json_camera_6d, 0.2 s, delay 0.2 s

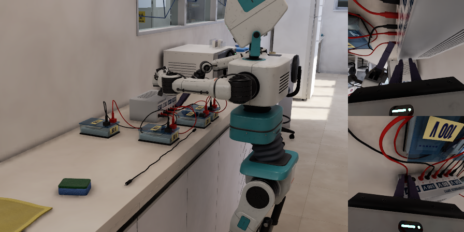R 28 -64 2369, -57 80 16, -36 -7 -93, 10. L -31 -144 2318, 10 25 96, -99 -4 11, 20. Base. Camera 1538, 1 -96 -27
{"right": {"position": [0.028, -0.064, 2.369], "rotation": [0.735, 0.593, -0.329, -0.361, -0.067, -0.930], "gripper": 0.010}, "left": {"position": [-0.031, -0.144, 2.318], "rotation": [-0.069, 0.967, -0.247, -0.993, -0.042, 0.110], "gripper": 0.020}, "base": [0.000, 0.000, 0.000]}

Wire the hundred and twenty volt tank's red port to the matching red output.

{"right": {"position": [0.026, -0.064, 2.370], "rotation": [0.732, 0.599, -0.324, -0.359, -0.064, -0.931], "gripper": 0.025}, "left": {"position": [-0.046, -0.164, 2.263], "rotation": [-0.086, 0.951, -0.296, -0.992, -0.054, 0.114], "gripper": 0.020}, "base": [0.000, 0.000, 0.000]}
